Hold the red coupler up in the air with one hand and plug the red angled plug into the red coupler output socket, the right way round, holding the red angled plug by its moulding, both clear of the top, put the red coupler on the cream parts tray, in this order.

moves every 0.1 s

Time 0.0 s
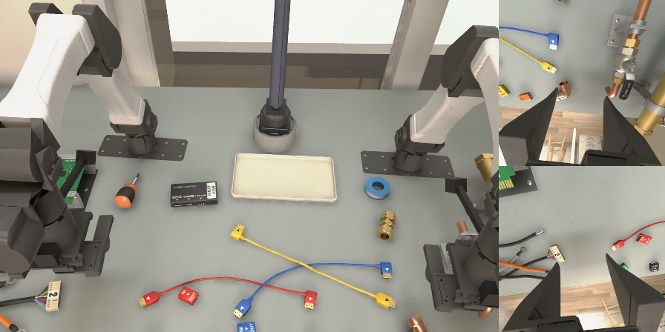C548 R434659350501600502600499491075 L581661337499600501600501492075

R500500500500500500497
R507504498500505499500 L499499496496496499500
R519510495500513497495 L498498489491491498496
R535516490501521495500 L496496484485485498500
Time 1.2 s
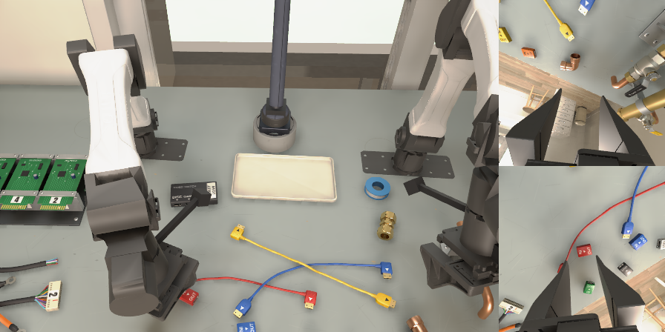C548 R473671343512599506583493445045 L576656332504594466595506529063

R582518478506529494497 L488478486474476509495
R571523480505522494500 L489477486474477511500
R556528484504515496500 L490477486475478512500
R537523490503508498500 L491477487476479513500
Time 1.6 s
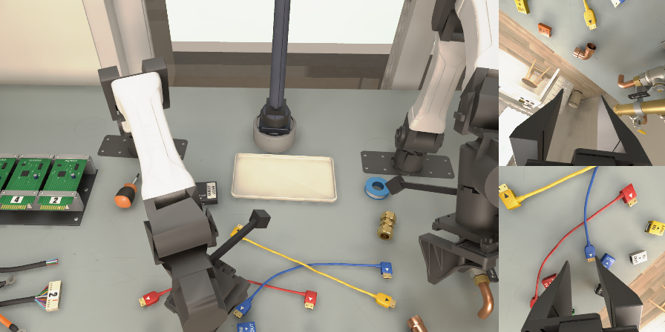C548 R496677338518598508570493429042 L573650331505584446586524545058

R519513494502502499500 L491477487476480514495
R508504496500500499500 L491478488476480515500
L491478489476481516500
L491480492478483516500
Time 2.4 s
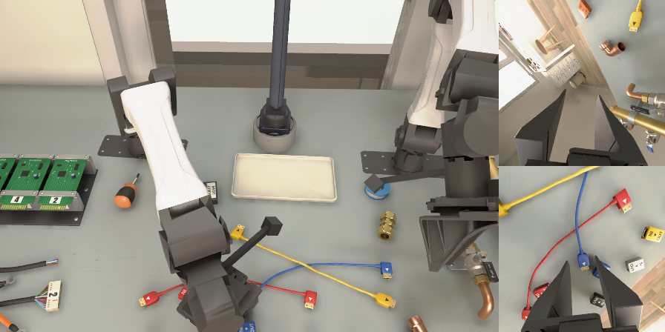C548 R498679337518598508570493429042 L569645331506567426566554553050

hold
L500503502
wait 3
R500502499501499500495
R494507499502499501500
R490512497503498503490
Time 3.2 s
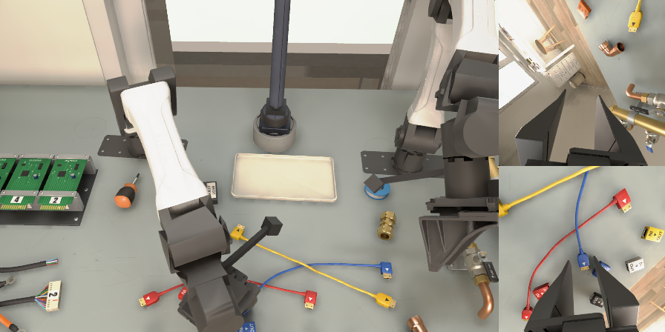C548 R498679337518598508570493429037 L569645331506567426566553553050

R490518492501497503500
R491522487500498502500
R493527490500498502500
R494527495501499502500
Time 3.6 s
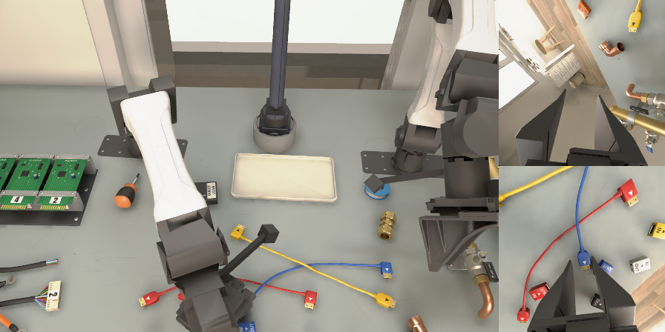C548 R497683336517598510570495429032 L569645331506567426566553553050

R495524499501499502500
R495520503502499502500
R495518505
R495517505502499502482
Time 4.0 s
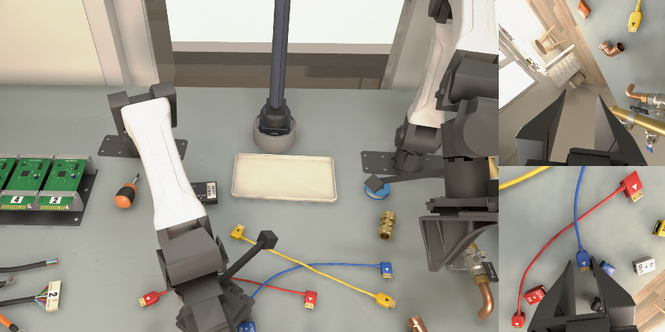C548 R497685335517598509570495429032 L569645331506567426566553553050

L500502502
R496517502
R496517502501499503500
hold
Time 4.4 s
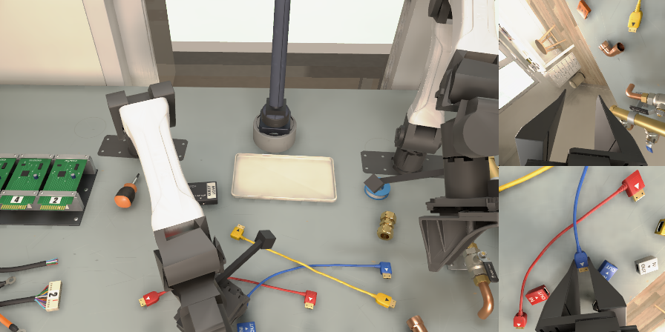C548 R496685336517598510570495429019 L569645331506567426566553553050

R496517502501499503490
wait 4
R498499506502503503500
R500483508501507503500
R505473503497514501500
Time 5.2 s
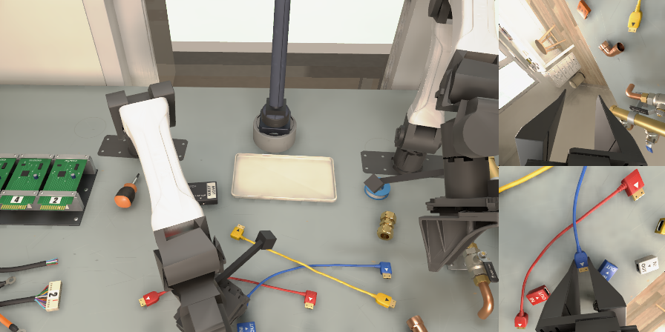C548 R496685336517598511569496427019 L569645331506567426566553553050

R509466498493519500500
R510465497490524498500
R509471497489528497500
R504481505491531497500
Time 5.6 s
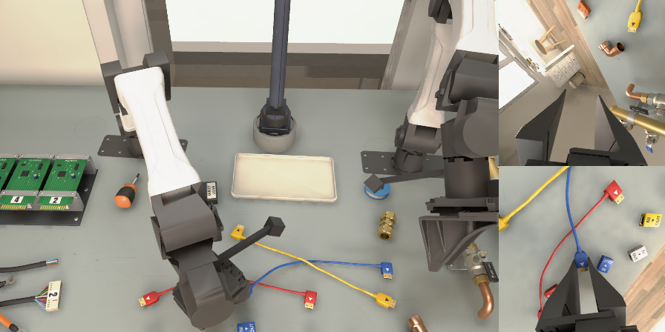C548 R498678338519598504557493418019 L569645331506567426566553553050

R499491512494533498500
R497495517496534498500
R496495519496534498500
R497495518494532497500
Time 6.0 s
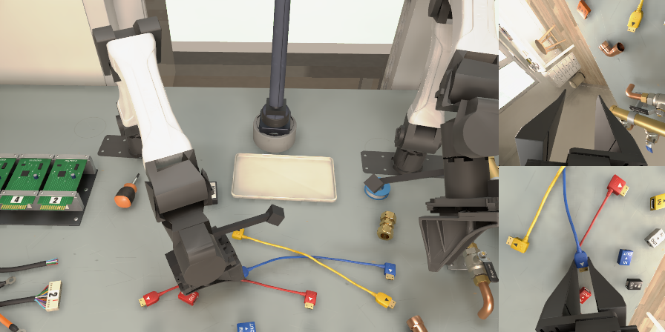C548 R495678347519598499532493405019 L569645331506567426566553553050

R498497518493528497500
R500506516494521497500
R501516514496513498500
R499526515501507501500
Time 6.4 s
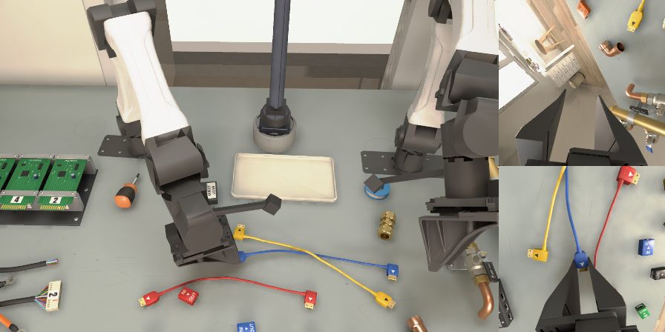C548 R494681356519598494511492401019 L569645331506567426566553553050

R497530517504502503513
R498523513504500503500
hold
hold
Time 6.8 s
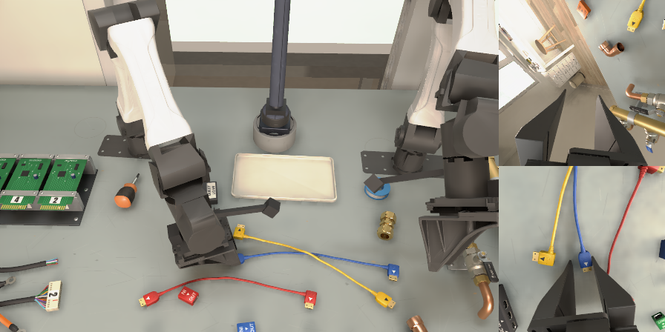C548 R493686360517598497511495401032 L569645331506567426566553553050

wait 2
R496491508503500503500
R494473513505500504500
R493462516505497505500
R495455513502492505500
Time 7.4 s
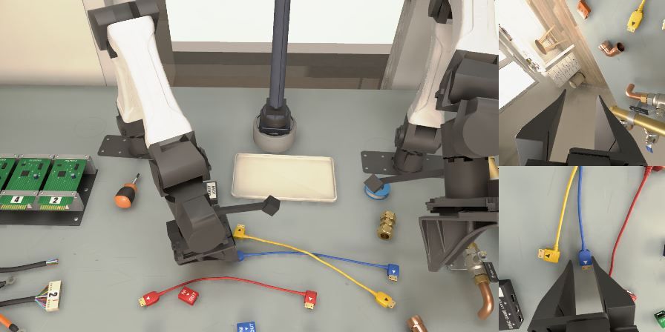C548 R492684361515599500511498401032 L569645331506567426566553553050

R501461503499485505500
R506474496498478506503
R512487491497474507500
R516498487496471508500
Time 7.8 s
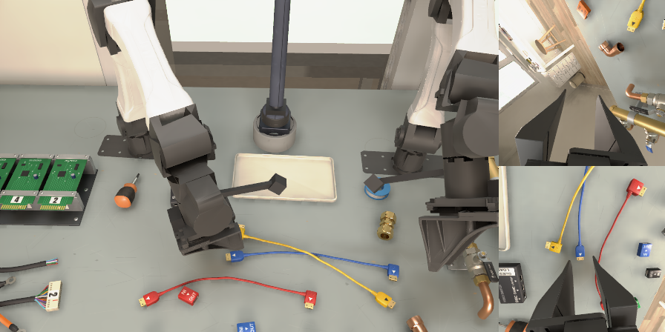C548 R495671359513599498524495403035 L569645331506567426566553553050

R517506488496470509500
R517507489496469509500
R518506488496469509500
R518504488497469509503
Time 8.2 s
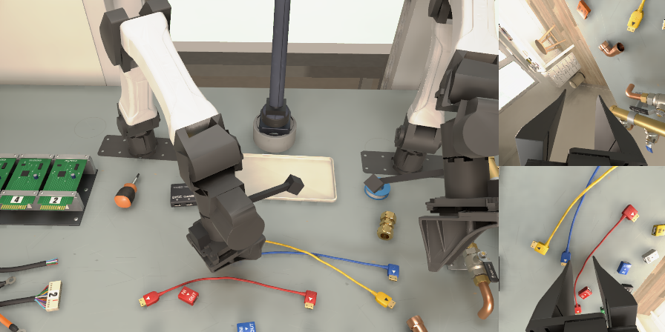C548 R502672354508600496549492413035 L569645331506567426566553553050

R518505489497469510500
R517506490498470510500
R517507491498470510500
R517508490498470510500
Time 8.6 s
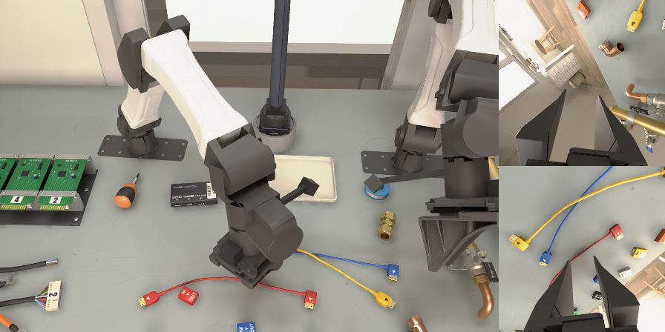C548 R510672349504600492570491430038 L569645332506567426566553553050

R516512489498470510500
R515516489498470511504
R515520489499471511500
R516523490500473511500
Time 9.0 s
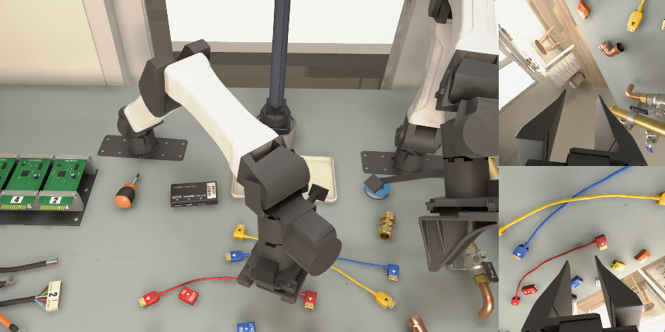C548 R517674344501599488586493450042 L569645332506567426566553553050

R517523490499479508500
R517520492499485506500
R513514494499492503500
R510506493498497500500
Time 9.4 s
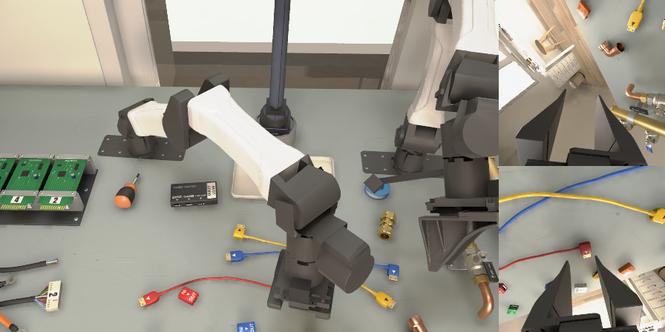C548 R524679340500599485593494465042 L569645332506567426566553553050

R505501495498500499500
hold
hold
R502502495498505499500
R505499491496509497497
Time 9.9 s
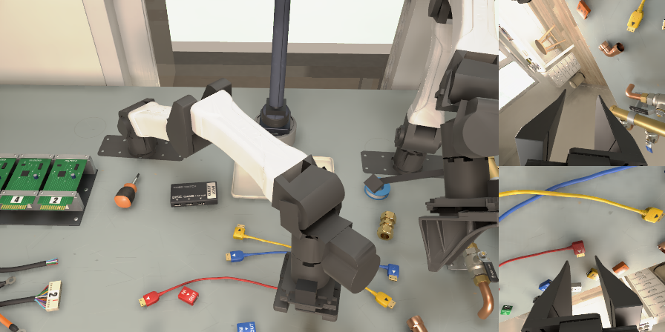C548 R526678338503598482593491464042 L569645332506567426566553553050

R506502489495514497500
R506504489495516497497
R501503489496517498500
R497503489497516498500
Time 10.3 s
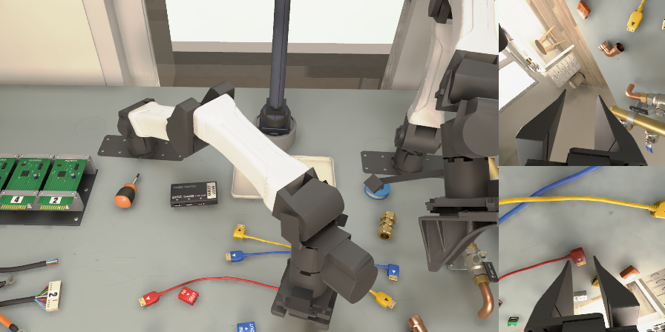C548 R526683337500599483588492453037 L569645332506567426566553553050

R495499491497513499500
R494497494498509499500
R495498497499505500500
R495500500500502501500
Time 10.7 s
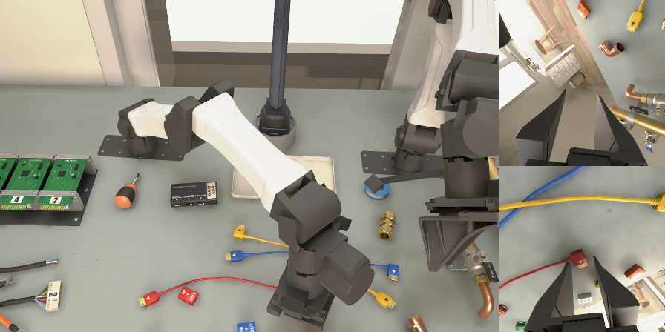C548 R526684337499599483585492448037 L569645332506567426566553553050

R495500501
hold
hold
R495500500500501501475
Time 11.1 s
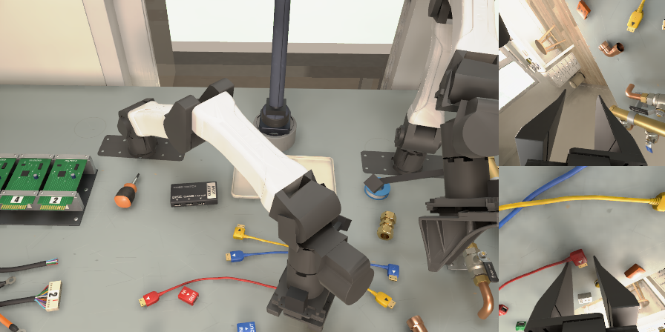C548 R526684337499599483585492448033 L569645332506567426566553553050

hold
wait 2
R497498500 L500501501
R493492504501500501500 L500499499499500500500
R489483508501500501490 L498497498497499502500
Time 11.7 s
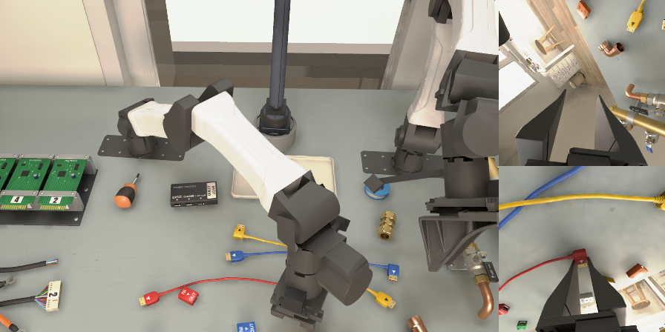C548 R525685337499599483585492447019 L569645332506567426566553553050

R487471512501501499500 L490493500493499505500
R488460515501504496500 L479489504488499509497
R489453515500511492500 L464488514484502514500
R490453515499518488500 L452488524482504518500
